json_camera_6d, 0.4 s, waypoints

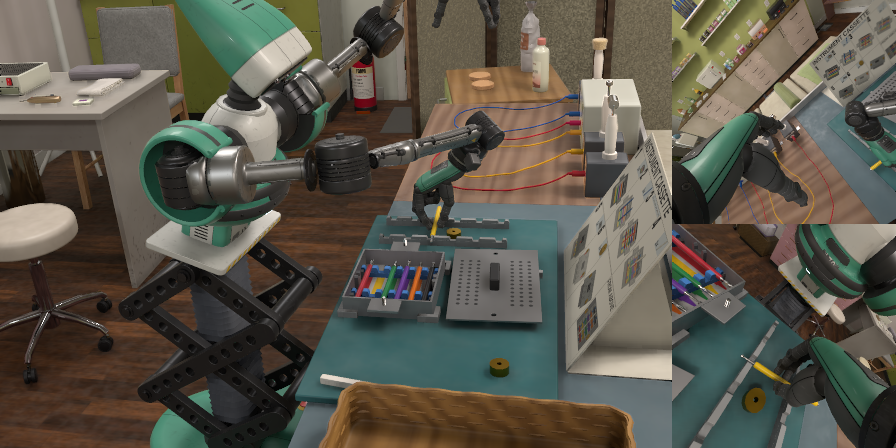R 205 -4 1671, 9 90 43, -98 -1 22, 6, tips 15 35 124, 24 56 125, 6 56 125, -10 40 63, -21 39 57. L 266 -419 1662, 8 90 43, -92 -9 37, 96, tips 15 12 123, 21 -106 124, 4 -106 125, -13 -107 122, -28 -104 102. Base. Camera 765, -8 -90 -43
{"right": {"position": [0.205, -0.004, 1.671], "rotation": [-0.203, 0.442, -0.874, -0.975, -0.012, 0.220], "gripper": 0.006, "thumb": [0.015, 0.035, 0.124], "index": [0.024, 0.056, 0.125], "middle": [0.006, 0.056, 0.125], "ring": [-0.010, 0.040, 0.063], "little": [-0.021, 0.039, 0.057]}, "left": {"position": [0.266, -0.419, 1.662], "rotation": [-0.374, 0.425, -0.825, -0.924, -0.094, 0.371], "gripper": 0.096, "thumb": [0.015, 0.012, 0.123], "index": [0.021, -0.106, 0.124], "middle": [0.004, -0.106, 0.125], "ring": [-0.013, -0.107, 0.122], "little": [-0.028, -0.104, 0.102]}, "base": [0.000, 0.000, 0.000]}

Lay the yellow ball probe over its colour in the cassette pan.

{"right": {"position": [0.205, -0.007, 1.670], "rotation": [-0.202, 0.442, -0.874, -0.975, -0.012, 0.220], "gripper": 0.000, "thumb": [0.016, 0.041, 0.123], "index": [0.023, 0.053, 0.124], "middle": [0.006, 0.053, 0.124], "ring": [-0.010, 0.040, 0.060], "little": [-0.021, 0.040, 0.055]}, "left": {"position": [0.266, -0.419, 1.662], "rotation": [-0.374, 0.425, -0.824, -0.924, -0.094, 0.371], "gripper": 0.096, "thumb": [0.015, 0.012, 0.123], "index": [0.021, -0.106, 0.124], "middle": [0.004, -0.106, 0.125], "ring": [-0.013, -0.107, 0.122], "little": [-0.028, -0.104, 0.102]}, "base": [0.000, 0.000, 0.000]}
